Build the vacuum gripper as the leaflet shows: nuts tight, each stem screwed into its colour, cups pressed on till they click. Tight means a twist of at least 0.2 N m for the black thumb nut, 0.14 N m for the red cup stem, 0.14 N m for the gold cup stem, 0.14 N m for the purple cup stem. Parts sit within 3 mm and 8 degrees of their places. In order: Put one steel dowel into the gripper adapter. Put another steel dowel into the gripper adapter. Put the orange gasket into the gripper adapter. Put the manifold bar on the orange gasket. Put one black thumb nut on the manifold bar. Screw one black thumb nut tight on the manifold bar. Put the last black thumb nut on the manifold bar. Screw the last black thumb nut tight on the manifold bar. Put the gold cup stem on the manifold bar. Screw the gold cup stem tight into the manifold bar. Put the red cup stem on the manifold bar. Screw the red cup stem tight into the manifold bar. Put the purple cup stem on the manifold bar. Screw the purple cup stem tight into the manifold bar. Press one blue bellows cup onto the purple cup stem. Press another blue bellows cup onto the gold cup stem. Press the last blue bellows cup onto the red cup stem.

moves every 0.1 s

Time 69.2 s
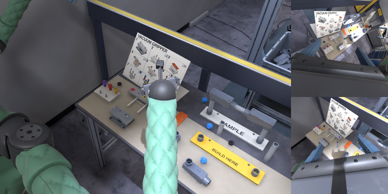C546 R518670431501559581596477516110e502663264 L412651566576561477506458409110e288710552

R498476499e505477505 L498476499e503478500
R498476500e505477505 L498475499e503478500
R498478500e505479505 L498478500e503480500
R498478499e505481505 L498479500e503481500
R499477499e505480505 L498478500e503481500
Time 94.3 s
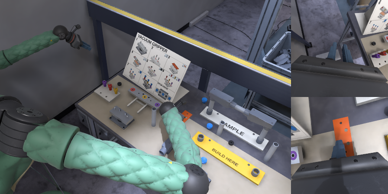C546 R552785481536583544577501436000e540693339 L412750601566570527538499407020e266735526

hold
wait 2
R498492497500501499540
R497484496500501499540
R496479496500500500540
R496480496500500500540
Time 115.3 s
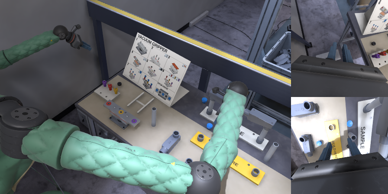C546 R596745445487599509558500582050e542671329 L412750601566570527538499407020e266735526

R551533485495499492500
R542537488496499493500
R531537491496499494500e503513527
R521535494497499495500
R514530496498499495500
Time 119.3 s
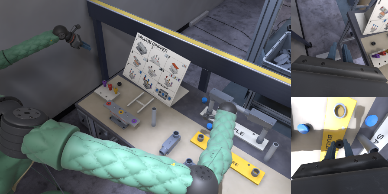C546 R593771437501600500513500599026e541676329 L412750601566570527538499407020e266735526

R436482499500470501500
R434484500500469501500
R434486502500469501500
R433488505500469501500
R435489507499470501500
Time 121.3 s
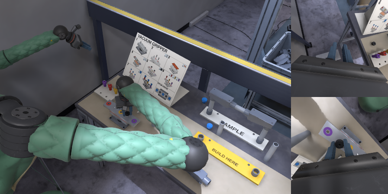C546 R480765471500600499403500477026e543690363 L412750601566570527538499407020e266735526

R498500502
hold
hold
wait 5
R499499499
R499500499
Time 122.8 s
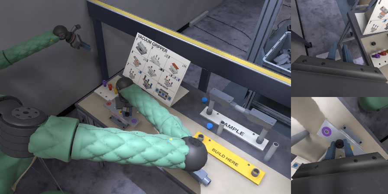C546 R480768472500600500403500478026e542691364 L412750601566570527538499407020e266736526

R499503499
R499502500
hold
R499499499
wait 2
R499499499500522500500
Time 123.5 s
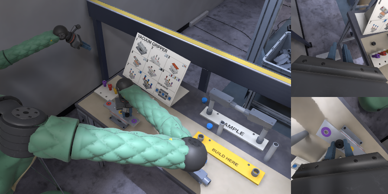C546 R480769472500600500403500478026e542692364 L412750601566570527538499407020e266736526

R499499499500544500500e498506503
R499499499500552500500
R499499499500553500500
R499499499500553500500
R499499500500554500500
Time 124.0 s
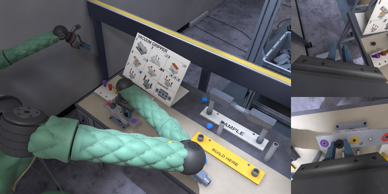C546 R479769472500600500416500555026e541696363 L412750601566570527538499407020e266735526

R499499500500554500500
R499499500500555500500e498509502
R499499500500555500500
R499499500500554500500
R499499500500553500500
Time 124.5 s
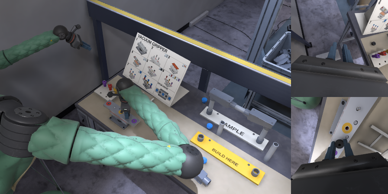C546 R479769472500600500511500599026e540700362 L412750601566570527538499407020e266735526

R499499500500554500500
R499499500500554500500
R499499500500555499500
R499499500500554500500e496510503
R499499500500554500500
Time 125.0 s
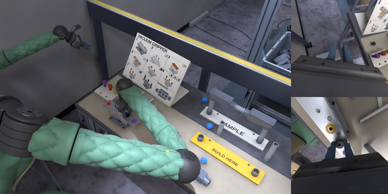C546 R479769472500600500589500545026e538705360 L412750601566570527538499407020e266735526

R499499500500554500500
R499499500500554500500
R499499500500555500500
R499499500500554500500
R499499500500554500500
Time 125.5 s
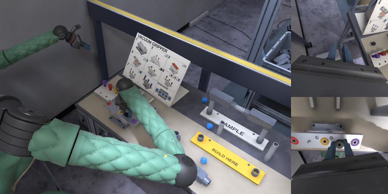C546 R480769472500600500586500449026e535711359 L412750601566570527538499407020e266735526

R499499500500555500500e495512502
R499499499500554500500
R499499499500555500500
R499499499500553500500
R499499499500554500500
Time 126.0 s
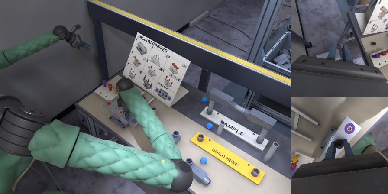C546 R480769472500600500503500400026e532718357 L412750601566570527538499407020e266735526

R499499499500554500500
R499499499500550500510
R499499499500531500500
R499499499500512500500
hold
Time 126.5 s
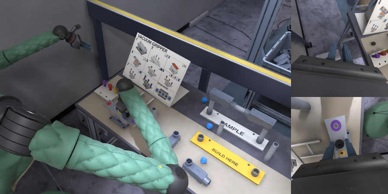C546 R480769472500600500439500421036e529724356 L412750601566570527538499407020e266735526

R500499500500496500500
R500498500500477500500
R499498500500456500500e508487508
R499498499500447500500
R499498500500445500500
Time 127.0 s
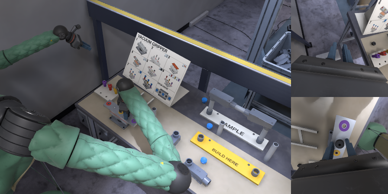C546 R480769472500600500488500401036e532719357 L412750601566570527538499407020e266736526

R499498500500446500500
R499499499500446500500
R499499499500444500500
R499498500501444500500
R499498500501444500500e506486507
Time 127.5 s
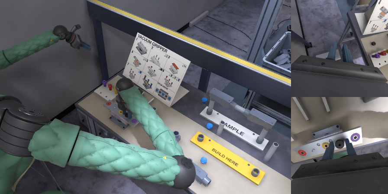C546 R479769472500600500578500437036e535713359 L412750601566570527538499407020e266735526

R499498499500444500500
R499498499500445500500
R499499499500445500500
R499499499500446500500
R499498499500445500500
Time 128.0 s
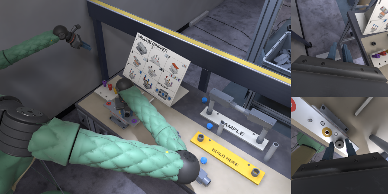C546 R479769472500600500594500534036e538706360 L412750601566570527538499407020e266735526

R499498499500445500500
R499498500500445500500
R499499499500445500500
R500499499500445500500e503490507
R500499499500445500500
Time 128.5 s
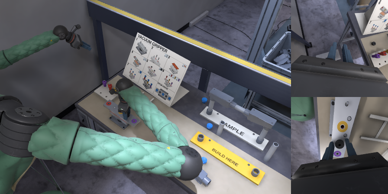C546 R479769472500600500530500595036e540701362 L412750601566570527538499407020e266735526

R499498500500445500500
R499498499500446500500
R499498500500445500500
R499499499499445500500
R499499499500444500500
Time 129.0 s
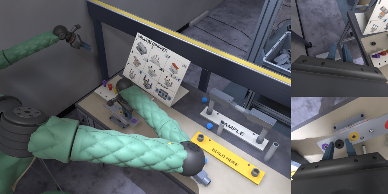C546 R479769472500600500435500576036e541696363 L412750601566570527538499407020e266735526

R499498499500444500500e503491508
R499498500500449500500
R499498500500468500500
R499499499500488500500
R499499499
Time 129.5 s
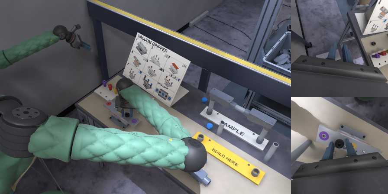C546 R479769472500600500400500506036e542693364 L412750601566570527538499407020e266735526

R499499499500500500465
hold
hold
R499498500
hold
hold
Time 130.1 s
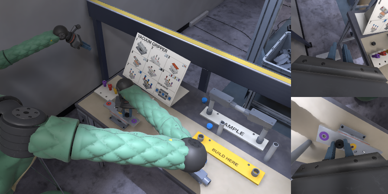C546 R479769472500600500400500506026e542693364 L412750601566570527538499407020e266736526

R499498500500523500500
R499498500500545500500
R499498500500554500500
R499498500500556500500
R499498500500556499500e497510503
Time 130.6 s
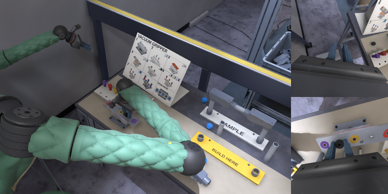C546 R479769472499600500429499571026e541696363 L412750601566570527538499407020e266736526

R499498500500555500500
R499498500500556500500
R499498500500556500500
R499498500500555500500e497509503
R499498500500555500500
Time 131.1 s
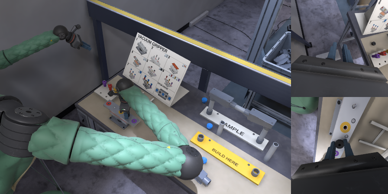C546 R479769472500600500513500599026e539701362 L412750601566570527538499407020e266735526

R499498499500555500500
R499498499500554500500
R499498499500555500500
R499498499500556500500
R499498499500555500500e496511503
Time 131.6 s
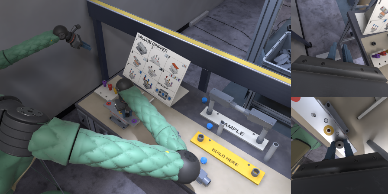C546 R479769472500600500595500530026e537706360 L412750601566570527538499407020e266735526

R499498499500555500500
R499498499500556500500
R499498499500556500500
R499498499500554500500
R499498499500554500500
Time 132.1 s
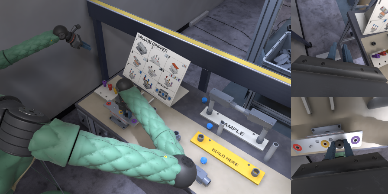C546 R480769472500600500576500435026e535712359 L412750601566570527538499407020e266735526

R499498499500555500500e494513502
R499498499500555500500
R499498499500555500500
R499498499500555500500
R499498500500555500500
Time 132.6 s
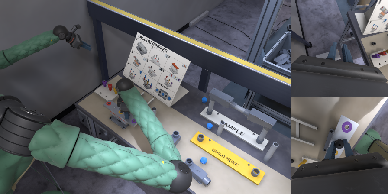C546 R480769472500600500484500401026e532719357 L412750601566570527538499407020e266735526

R499498500500552500510e492516503
R499498500500533500500
R499498500500512500500
hold
R499499499500496500500
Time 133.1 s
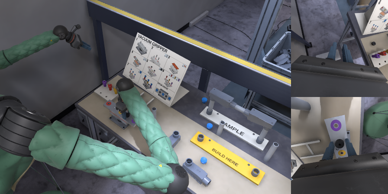C546 R480769472500600500439500421036e530723357 L412750601566570527538499407020e266735526

R499499499500477500500
R499499499500457500500
R499498499500447500500
R499498499500445500500
R500498500501444500500
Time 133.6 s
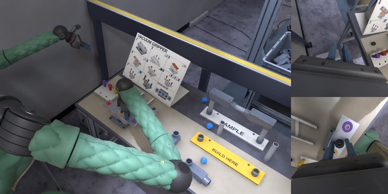C546 R479769472500600499508499400036e532718358 L412750601566570527538499407020e266735526

R499499500501445500500
R499499499500446500500e506487507
R499498499500445500500
R500498499500445500500
R499499499500445500500
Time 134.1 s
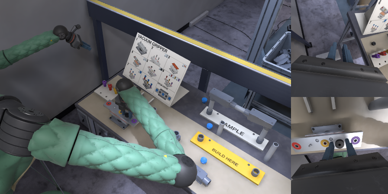C546 R479769472500600500589500455036e536710359 L412750601566570527538499407020e266735526

R499498500500445500500
R499498499500445500500
R500498500500445500500
R499499499500445500500
R499498500500444500500e505489507
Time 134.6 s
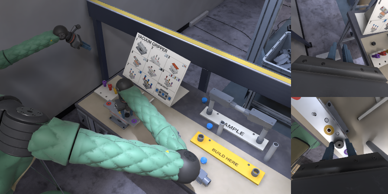C546 R480769472500600500585500552036e538705360 L412750601566570527538499407020e266735526

R499498499500445500500
R499498499500445500500
R499499499500445500500
R499499499500445500500
R500498500500445500500
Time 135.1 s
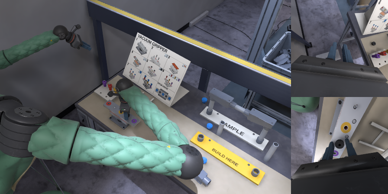C546 R479769472500600500500500600036e540700362 L412750601566570527538499407020e266735526

R499498500500445500500
R499498500500444500500e503491509
R499499499499445500500
R499498499500444500500
R499498499500445500500
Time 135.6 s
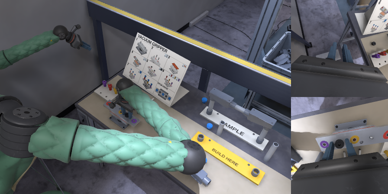C546 R479769472500600500415500552036e541695364 L412750601566570527538499407020e266736526

R499499499500449500500
R499499500500467500500
hold
hold
R499498499500500500464
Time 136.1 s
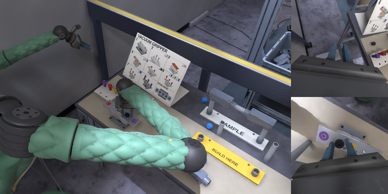C546 R479769472500600500400500506036e542693364 L412750601566570527538499407020e266736526

hold
hold
hold
hold
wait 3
R499499499500523500500
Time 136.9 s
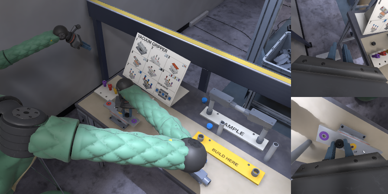C546 R480769472500600500400500506026e542693364 L412750601566570527538499407020e266736526

R499499499500545500500e498506503
R499499499500555500500
R499499500500556500500
R499499500500555500500
R499499500500555500500
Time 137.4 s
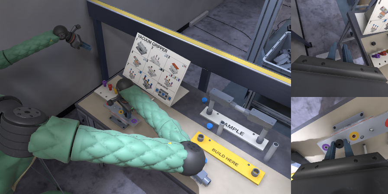C546 R480769472500600500438500578026e541697363 L412750601566570527538499407020e266735526

R499499499500554500500
R499499499500555500500
R499499499499556500500e497510504
R499499500499556500500
R499499500500555500500
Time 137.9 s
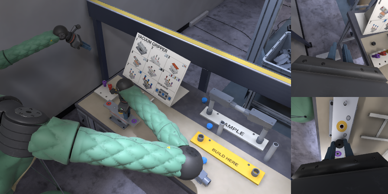C546 R480769472500600500543500590026e539701361 L412750601566570527538499407020e266736526

R499499500500555500500
R499499499500556500500
R499499500500554500500
R499499500500555500500e496510503
R499499500500556500500
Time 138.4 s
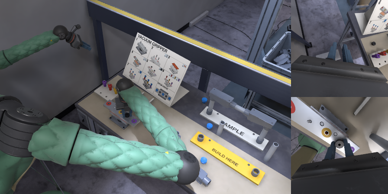C546 R480769472500600500599500511026e537707360 L412750601566570527538499407020e266735526

R499499500500555500500
R499499500500555500500
R499499500500554500500
R499499500500555500500
R499499500500555500500
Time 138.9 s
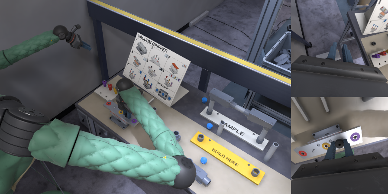C546 R480769472500600500561500421026e535713358 L412750601566570527538499407020e266735526

R499499500500555500500
R499499500500555500500e493514502
R499499500500555500500
R499499500500556500500
R499499499500552500510
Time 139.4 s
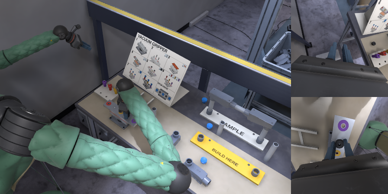C546 R479769472500600500464500407026e531721357 L412750601566570527538499407020e266735526

R499499499500532500500
hold
hold
R499499500500496500500
R499499500500477500500
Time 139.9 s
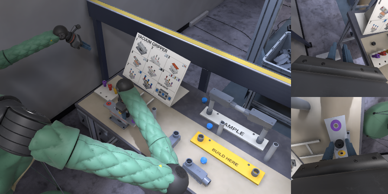C546 R479769472500600500441500419036e529723356 L412750601566570527538499407020e266735526

R500498499500457500500
R500498499500447500500
R499499499500446500500e508485508
R499499499500444500500
R499498500500444500500
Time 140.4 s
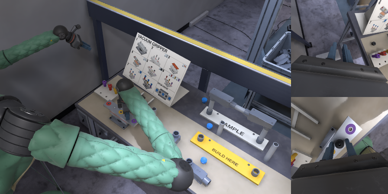C546 R480770472500600499528500404036e534715358 L412750601566570527538499407020e266735526

R499498500501445500500
R499498499501445500500
R499498499500446500500
R499498499500445500500
R500499499500445500500
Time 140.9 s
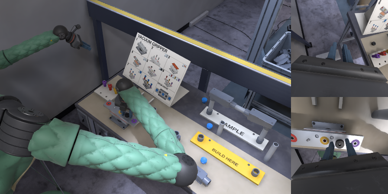C546 R479769472500600500597500474036e536709359 L412750601566570527538499407020e266735526

R500499499500445500500e505489507
R499498500500445500500
R499498500500444500500
R499499499500444500500
R499498499500444500500
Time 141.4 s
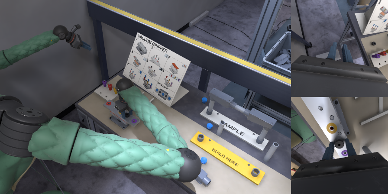C546 R480770472500600500572500569036e539703361 L412750601566570527538499407020e266735526

R499498499500446500500
R499498500500444500500
R499499499500445500500e503490508
R499499499500445500500
R500498500500446500500
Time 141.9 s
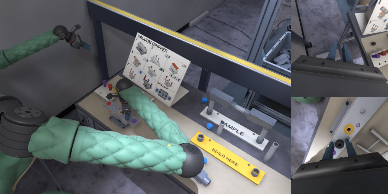C546 R479769472500600500480500598036e540698362 L412750601566570527538499407020e266735526

R499498499500445500500
R499498499500445500500
R499499499500444500500
R499499500499445500500
R499498500500448500500
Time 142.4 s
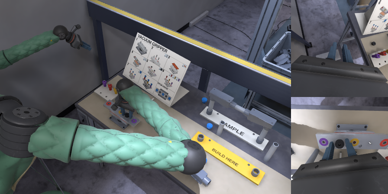C546 R480769472500600500410500544036e542694364 L412750601566570527538499407020e266735526

R499499500500467500500e501495508
R499499499500487500500
R499498499
R499498499500500500464
hold
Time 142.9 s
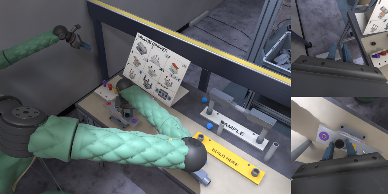C546 R479769472500600500400500505036e542692364 L412750601566570527538499407020e266735526

hold
hold
hold
hold
R499499500500523500500
R499499500500546500500
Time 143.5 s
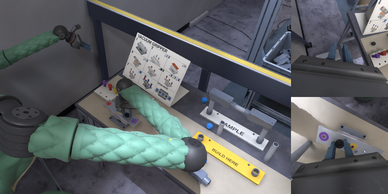C546 R479769472500600500401500517026e542693364 L412750601566570527538499407020e266735526

R499499500500556500500
R499499500500555500500
R499499500500555500500
R499499500500556500500e497509504
R499499500500556500500
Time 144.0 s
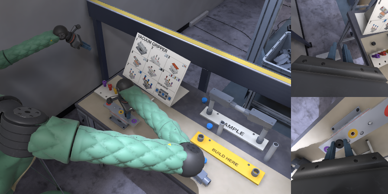C546 R479769472500600500464500593026e540697362 L412750601566570527538499407020e266735526

R499499500500555500500
R499499499500556500500
R499499499499554500500
R499499500499555500500
R499499500500554500500
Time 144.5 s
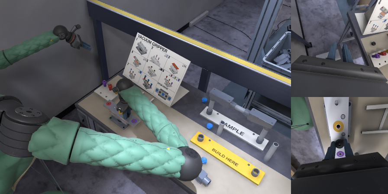C546 R479769472500600500559500580026e539703361 L412750601566570527538499407020e266735526

R499499500500556500500e496511503
R499499499500556500500
R499499499500555500500
R499499499500556500500
R499499500500555500500
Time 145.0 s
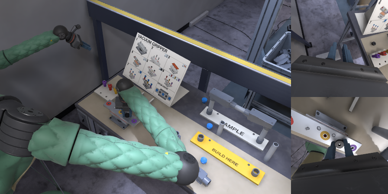C546 R480769472500600500599500490026e537708359 L412750601566570527538499407020e266735526

R499499500500554500500e495512503
R499499500500555500500
R499499499500555500500
R499499499500555500500
R499499499500554500500
